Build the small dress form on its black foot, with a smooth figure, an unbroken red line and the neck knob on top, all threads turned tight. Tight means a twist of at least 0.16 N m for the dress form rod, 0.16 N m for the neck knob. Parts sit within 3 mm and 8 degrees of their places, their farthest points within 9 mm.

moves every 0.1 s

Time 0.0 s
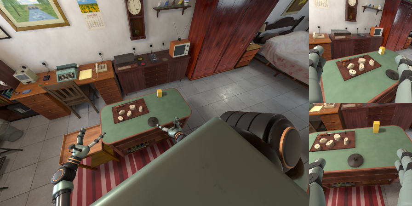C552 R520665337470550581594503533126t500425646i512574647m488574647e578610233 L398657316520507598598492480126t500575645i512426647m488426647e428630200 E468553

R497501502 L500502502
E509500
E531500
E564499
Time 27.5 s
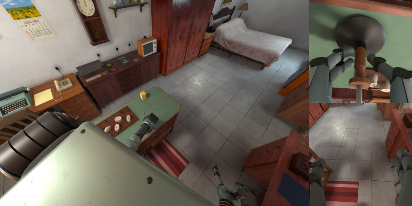C551 R592665260558550564573503432126t500425646i512574647m488574647e517607160 L476711356471593523438500422023t500521646i512481647m488481647e452631280 E530552

L501501503500439500500
L501501504500437500500
L499502504500437500500t500494500i500505500m500505500
L499502504500437500500
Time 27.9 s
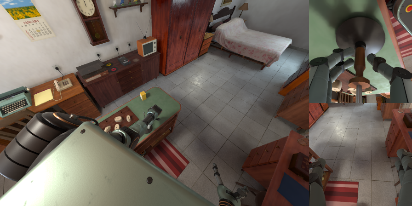C551 R592665259558550564573503432126t500425646i512574647m488574647e517607160 L477711356463593496509500400023t500521646i512481647m488481647e460624300 E530552

L498502503500444500500t500494500i500505500m500505500
L498501503500455500500t500499500i500506500m500506500
L498502502500475500500t500499499i500505500m500506500
L500502500500503499500i500500499m500503500
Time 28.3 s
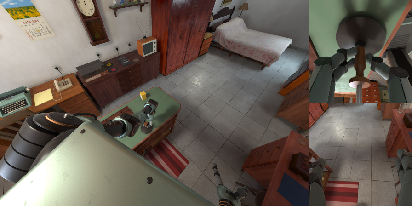C551 R592665259558550564573503432126t500425646i512574647m488574647e518607159 L477711357474593472574500433013t500517647i512487647m488487647e460618313 E530552

L501502498500528499500t500492497i500503498m500502498
L501502497500547500500t500487495i500506497m500505497
L500502497500558500500t500485494i500510496m500508496
L499501497500561500500t500488496
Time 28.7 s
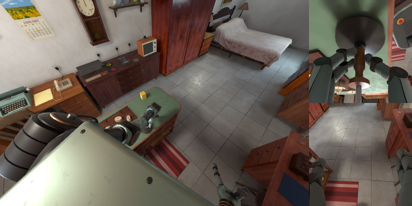C551 R592665259558550564573503432126t500425646i512574647m488574647e518607159 L477711356465593486536499407011t500515645i512486647m488487647e460624301 E530552

L498501497500563500500t500490496i500508497m500507497
L498501498500562500500t500489496i500509497m500508497
L497501498500561500500
L497501499500561500500
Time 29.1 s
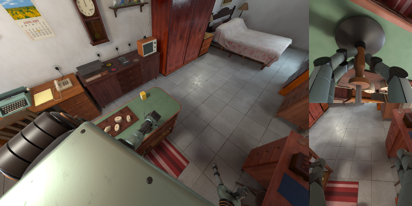C551 R592665259558550564573503432126t500425646i512574647m488574647e518607160 L477711356467593517452500412010t500514646i512487646m488488646e453631281 E530552

L496502499500559500500
L496502500500556500500t500488495i500510496
L496502500500555500500m500509497
L496501501500552500500
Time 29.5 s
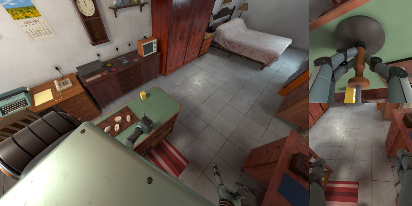C551 R592665260558550564573503432126t500425646i512574647m488574647e518607160 L476711356491593536403500476010t500514646i512487646m488488646e440632271 E530552

L496501501500550500500
L497502502500550500500
L497502502500548500500
L497502502500548500500
